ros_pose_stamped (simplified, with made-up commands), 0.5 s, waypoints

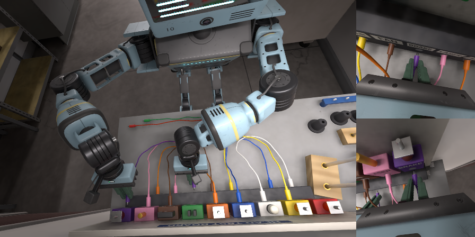R 666 -293 164, 50 1 -87, 0 -100 -1, 12. L 631 -85 46, 49 1 -87, -1 -100 -2, 12. Base. Camera 676 -50 734, -41 -10 -91, 5 99 -14
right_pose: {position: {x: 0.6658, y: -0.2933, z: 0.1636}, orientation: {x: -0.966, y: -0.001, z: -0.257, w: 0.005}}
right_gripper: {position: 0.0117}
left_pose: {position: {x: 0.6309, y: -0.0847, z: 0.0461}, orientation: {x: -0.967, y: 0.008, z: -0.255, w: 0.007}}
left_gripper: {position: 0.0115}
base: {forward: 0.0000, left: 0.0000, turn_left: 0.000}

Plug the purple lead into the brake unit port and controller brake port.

right_pose: {position: {x: 0.6849, y: -0.2936, z: 0.1661}, orientation: {x: -0.966, y: -0.001, z: -0.257, w: 0.005}}
right_gripper: {position: 0.0000}
left_pose: {position: {x: 0.6493, y: -0.0863, z: 0.0457}, orientation: {x: -0.967, y: 0.007, z: -0.255, w: 0.007}}
left_gripper: {position: 0.0000}
base: {forward: -0.0001, left: 0.0000, turn_left: 0.000}
